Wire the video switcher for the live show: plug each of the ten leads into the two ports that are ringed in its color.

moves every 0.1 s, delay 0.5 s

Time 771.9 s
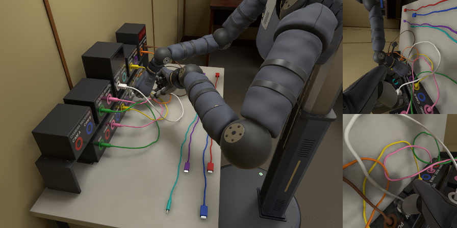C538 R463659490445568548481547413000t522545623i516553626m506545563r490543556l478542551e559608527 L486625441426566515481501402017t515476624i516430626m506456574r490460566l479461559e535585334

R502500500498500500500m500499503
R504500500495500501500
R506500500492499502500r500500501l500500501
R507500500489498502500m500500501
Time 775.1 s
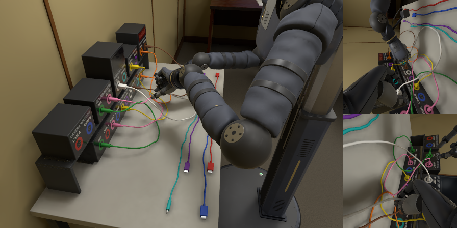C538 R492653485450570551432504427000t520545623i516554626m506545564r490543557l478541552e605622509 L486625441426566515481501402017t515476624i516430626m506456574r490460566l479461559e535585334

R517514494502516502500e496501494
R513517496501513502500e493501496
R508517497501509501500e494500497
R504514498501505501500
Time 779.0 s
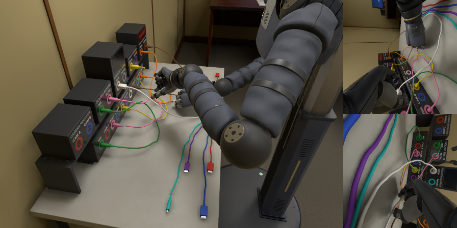C538 R512665480463563568412500452019t515524624i515570625m506544574r490540566l478540559e614621507 L486625441426566515481501402017t515476624i516430626m506456574r490460566l479461559e535585334

R498492504500481500500
R498492504500481500500
R498491504499481500500
R498491503499481500500
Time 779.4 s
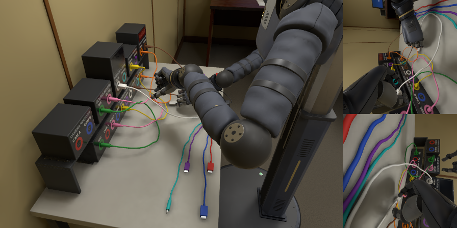C538 R512663480445563555429500429019t515523624i515571625m506544574r490540566l478540559e614618523 L486625441426566515481501402017t515476624i516430626m506456574r490460566l479461559e535585334

R498492503500483500500
R498493503500486500500
R498495502500490499500
R499497502500494499500
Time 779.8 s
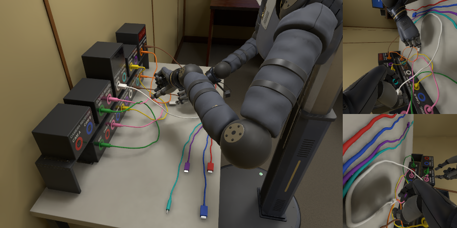C538 R511660481433563540449500414019t515523624i515571625m506544574r490540566l478540559e608611541 L486625441426566515481501402017t515476624i516430626m506456574r490460566l479461559e535585334

hold
hold
R500500500
hold
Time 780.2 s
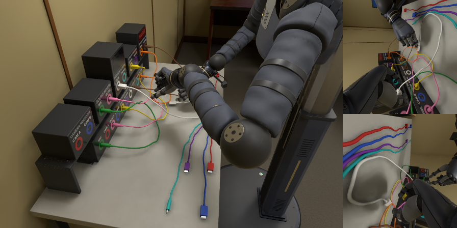C538 R510656481424562519476500403019t515523624i515571625m506544574r490540566l478540559e600602555 L486625441426566515481501402017t515476624i516430626m506456574r490460566l479461559e535585334

Rt500503500i500497500
R499500501498499500500t500502500i500498500r500500499
R499501502496498500500t501507499i501494499m500500497r500500497l501500499
R499503504492497499500t500499500i499500500m499500500r499500500l501500500
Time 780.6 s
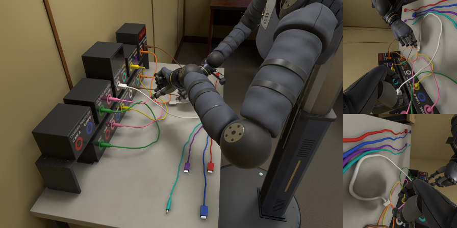C538 R509655482424563515481500402019t515523624i515571625m506544574r490540566l478540559e597599558 L486625441426566515481501402017t515476624i516430626m506456574r490460566l479461559e535585334

R499505505488495498500t500503500i500497500m500500499r499500500
R498506507486494498500t499499501i499500501m500500502r500500501
R497507507484494498500t500502500i500498500m500500501
R497507506484494498500t500499500i500501500
R498508506484494498500t500499500
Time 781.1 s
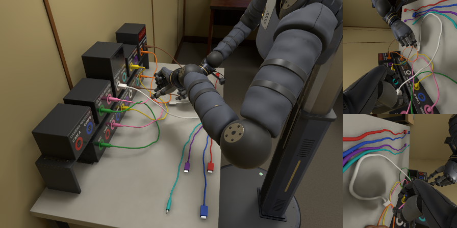C538 R509655482424564512482497402015t515526624i516568625m506544574r490540565l479540559e597599558 L486625441426566515481501402017t515476624i516430626m506456574r490460566l479461559e535585334

R498512504485494498500
R498515502488495498500
R498513500492496499500
R499509498495498499500
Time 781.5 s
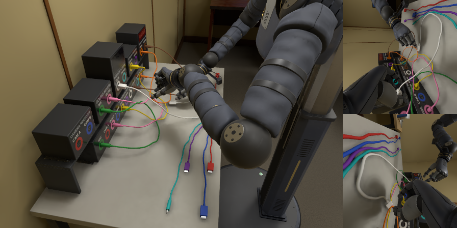C538 R508658484425566493490478403013t515527624i515567625m506543574r490540566l479540559e596596561 L486625441426566515481501402017t515476624i516430626m506456574r490460566l479461559e535585334

hold
hold
R500502500500500500500
Rt503498501
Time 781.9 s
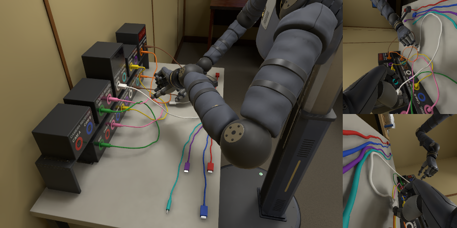C538 R508662485428565474496459409014t515527624i516568625m506543574r490540566l479540559e593596560 L486625441426566515481501402017t515476624i516430626m506456574r490460566l479461559e535585334

hold
Rt503502501i499497500
R500501499502498500500t502503500i499496500
R500500500504496500500t502504500i500495500
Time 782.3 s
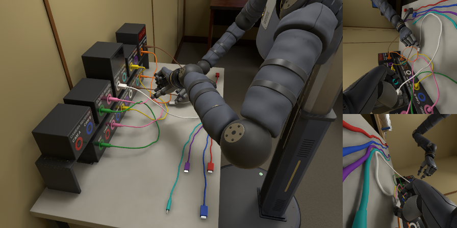C538 R507665484430564468498454411013t513527624i516568625m506543574r490540566l479540559e591598559 L486625441426566515481501402017t515476624i516430626m506456574r490460566l479461559e535585334

R499500500504495500500t502504500i501495500
R499500500503495500500t501499500i500499500
Rt501503499i501495498m500500499
Rt501507498i501491497m500500497r500500497l500500497
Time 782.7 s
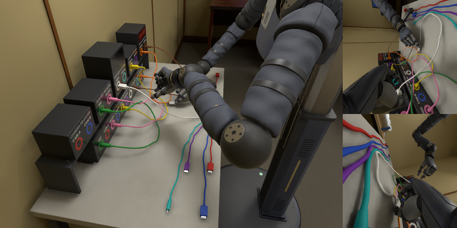C538 R507665485430564468498453411012t513528624i515567625m506543574r490540566l479540559e592598559 L486625441426566515481501402017t515476624i516430626m506456574r490460566l479461559e535585334

hold
Rm500500497r500500497
R500501499504500501500t501507498m500500497r500500497l501501498
R501502498508501502500m500500497l501501498
